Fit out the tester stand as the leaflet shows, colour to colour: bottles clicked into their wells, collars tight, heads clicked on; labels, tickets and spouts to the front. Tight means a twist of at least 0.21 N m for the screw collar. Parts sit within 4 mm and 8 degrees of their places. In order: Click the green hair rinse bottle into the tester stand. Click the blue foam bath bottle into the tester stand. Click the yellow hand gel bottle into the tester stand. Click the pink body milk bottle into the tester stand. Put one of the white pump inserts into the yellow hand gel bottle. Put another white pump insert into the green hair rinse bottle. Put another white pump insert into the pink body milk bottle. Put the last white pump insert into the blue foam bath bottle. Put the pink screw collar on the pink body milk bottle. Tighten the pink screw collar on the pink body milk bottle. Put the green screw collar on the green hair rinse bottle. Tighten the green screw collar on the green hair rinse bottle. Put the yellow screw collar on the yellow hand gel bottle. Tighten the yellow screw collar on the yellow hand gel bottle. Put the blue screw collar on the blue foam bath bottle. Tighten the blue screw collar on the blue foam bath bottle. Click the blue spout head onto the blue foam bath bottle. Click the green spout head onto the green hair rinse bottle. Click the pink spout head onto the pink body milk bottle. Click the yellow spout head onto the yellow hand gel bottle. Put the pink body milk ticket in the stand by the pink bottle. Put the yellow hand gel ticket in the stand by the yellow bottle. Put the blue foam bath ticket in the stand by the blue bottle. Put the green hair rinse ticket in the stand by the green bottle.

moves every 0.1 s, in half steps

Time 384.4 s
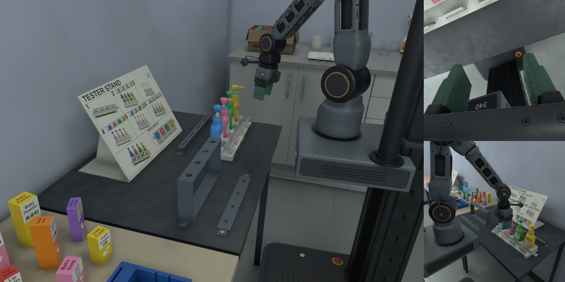C526 R551606566490599505547501588066e599497520

R502492500
hold
hold
hold
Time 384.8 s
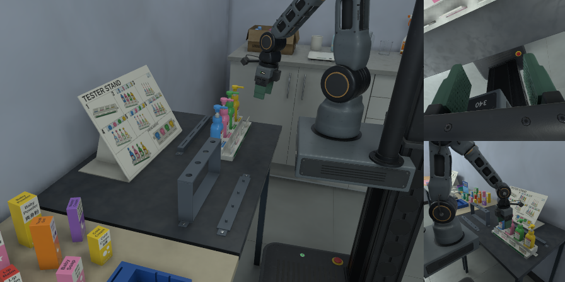C526 R552605566490599504547501588066e600497519

hold
hold
hold
hold
